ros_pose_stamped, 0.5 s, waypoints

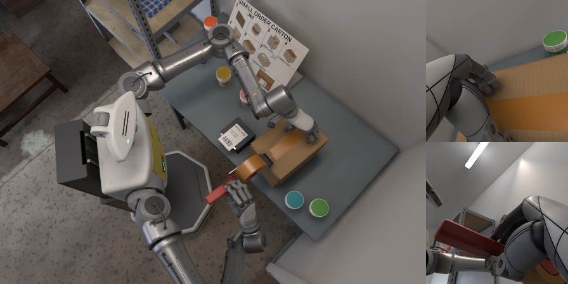R 352 -199 293, -39 92 -1, 35 16 92, 17, tips 15 31 134, 25 62 135, 7 66 135, -11 70 131. L 673 -47 219, 0 -2 -100, -80 60 -2, 77, tips 11 -4 134, 25 -98 135, 6 -98 135, -11 -98 131. Base. Camera 336 -388 1374, 0 32 -95, 97 -21 -7
right_pose: {position: {x: 0.3518, y: -0.1987, z: 0.2927}, orientation: {x: 0.003, y: -0.712, z: -0.648, w: 0.270}}
right_gripper: {position: 0.0167}
right_thumb: {thumb_x: 0.0154, thumb_y: 0.0312, thumb_z: 0.1336}
right_index: {index_x: 0.0248, index_y: 0.0623, index_z: 0.1349}
right_middle: {middle_x: 0.0067, middle_y: 0.0659, middle_z: 0.1351}
right_ring: {ring_x: -0.0112, ring_y: 0.0695, ring_z: 0.1307}
left_pose: {position: {x: 0.6728, y: -0.0467, z: 0.2188}, orientation: {x: 0.449, y: -0.893, z: 0.011, w: 0.004}}
left_gripper: {position: 0.0775}
left_thumb: {thumb_x: 0.0110, thumb_y: -0.0041, thumb_z: 0.1337}
left_index: {index_x: 0.0247, index_y: -0.0976, index_z: 0.1353}
left_middle: {middle_x: 0.0064, middle_y: -0.0978, middle_z: 0.1351}
left_ring: {ring_x: -0.0115, ring_y: -0.0980, ring_z: 0.1312}
base: {forward: 0.0000, left: 0.0000, turn_left: 0.000}

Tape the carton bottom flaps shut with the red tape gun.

right_pose: {position: {x: 0.3385, y: -0.2045, z: 0.2493}, orientation: {x: 0.079, y: -0.704, z: -0.676, w: 0.204}}
right_gripper: {position: 0.0017}
right_thumb: {thumb_x: 0.0064, thumb_y: 0.0633, thumb_z: 0.1206}
right_index: {index_x: 0.0229, index_y: 0.0502, index_z: 0.1305}
right_middle: {middle_x: 0.0060, middle_y: 0.0548, middle_z: 0.1301}
right_ring: {ring_x: -0.0109, ring_y: 0.0638, ring_z: 0.1288}
left_pose: {position: {x: 0.6731, y: -0.0461, z: 0.2099}, orientation: {x: 0.450, y: -0.893, z: 0.020, w: 0.001}}
left_gripper: {position: 0.0755}
left_thumb: {thumb_x: 0.0109, thumb_y: -0.0066, thumb_z: 0.1341}
left_index: {index_x: 0.0246, index_y: -0.0978, index_z: 0.1353}
left_middle: {middle_x: 0.0064, middle_y: -0.0984, middle_z: 0.1349}
left_ring: {ring_x: -0.0115, ring_y: -0.0981, ring_z: 0.1312}
base: {forward: 0.0001, left: -0.0001, turn_left: 0.000}
